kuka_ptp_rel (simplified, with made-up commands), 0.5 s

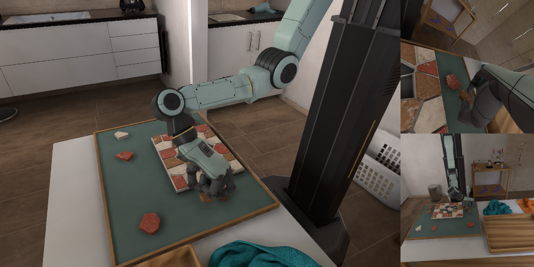R joints -8 21 71 38 -103 -124, 533 183 45, 16 15 -98, -69 73 0, 14, tips 23 32 130, 23 78 131, 8 53 77, -14 50 69. Torso joints 693. Base. Camera 712 590 554, -30 -77 -57, -93 37 -1

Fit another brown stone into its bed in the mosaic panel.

PTP_REL {A1 5.15, A2 -16.94, A3 23.70, A4 -1.29, A5 18.03, A6 33.43}
GRIP(0.0)
